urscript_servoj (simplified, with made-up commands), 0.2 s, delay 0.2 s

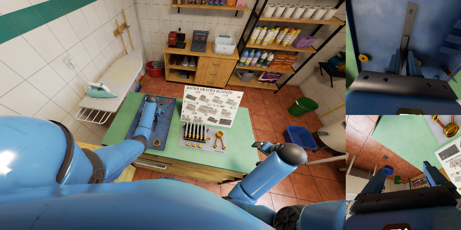R joints 32 -2 139 0 -111 0, 389 -410 1107, 37 -23 -90, 53 85 1, 94. L joints 7 24 70 0 -94 -2, 575 273 911, -1 0 -100, -9 100 0, 20. Torso joints 803. Base. Camera 100 16 1718, 55 13 -82, 23 -97 0
right: servoj([0.5638, -0.0360, 2.4193, 0.0052, -1.9386, 0.0040])
right: rq_move(0)
left: servoj([0.1144, 0.4176, 1.2195, -0.0024, -1.6473, -0.0282])
left: rq_move(201)
set_torso([0.803])
set_base([0.000, 0.000, 0.0000])

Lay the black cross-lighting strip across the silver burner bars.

right: servoj([0.5638, -0.0357, 2.4185, 0.0051, -1.9384, 0.0040])
left: servoj([0.1133, 0.4459, 1.1114, -0.0024, -1.5625, -0.0265])
set_base([0.000, 0.000, 0.0003])
